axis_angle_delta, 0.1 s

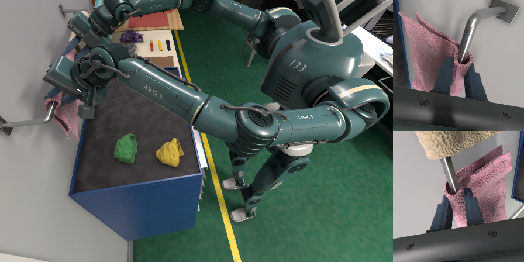R 768 -113 1291, 80 21 -56, -57 1 -82, 18. L 763 75 1294, 80 -22 -57, 58 2 81, 19. Base. Camera 506 489 1639, -14 -60 -79, -98 18 4

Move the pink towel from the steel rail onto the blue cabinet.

right position: -0.3 0.0 0.3; rotation: 0.47 -0.88 -0.07 0.2; gripper: 1.7
left position: -0.2 0.0 0.5; rotation: -0.21 -0.98 0.07 0.4; gripper: 1.7
base: 0.0 0.0 0.0
